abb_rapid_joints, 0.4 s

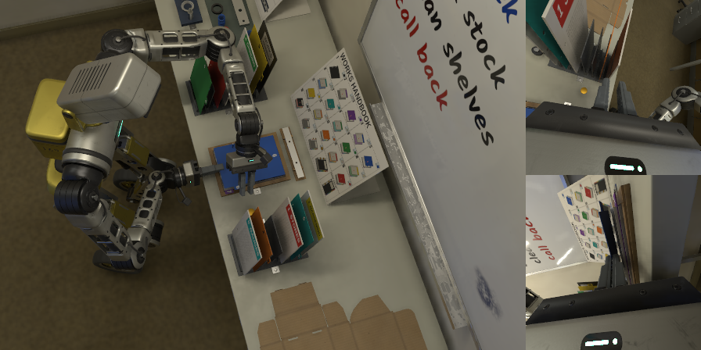R joints 23 19 -94 92 -73 -63 17, 370 60 35, 91 42 -4, -4 -2 -100, 0. L joints 78 24 -78 94 90 -55 10, 472 -73 239, 12 -68 -73, -85 -45 28, 15. Torso joints 397. Base. Camera 501 -643 1916, 1 35 -94, 99 15 6
T_ROB_R: MoveAbsJ [22.8,18.6,-93.8,92.4,-73.2,-62.8,17.1], vmax, fine, tool0;
T_ROB_R: g_MoveTo 0.4;
T_ROB_L: MoveAbsJ [78.1,24.3,-78.3,94.4,89.5,-55.0,9.5], vmax, fine, tool0;
T_ROB_L: g_MoveTo 15.1;
Set_torso [397.0];
Set_base [0.0,0.0,0.0];

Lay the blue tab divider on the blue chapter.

T_ROB_R: MoveAbsJ [22.8,18.5,-93.9,92.2,-73.3,-62.9,17.2], vmax, fine, tool0;
T_ROB_L: MoveAbsJ [76.9,19.0,-78.5,90.9,84.5,-50.2,7.4], vmax, fine, tool0;
Set_base [-0.1,0.0,0.0];
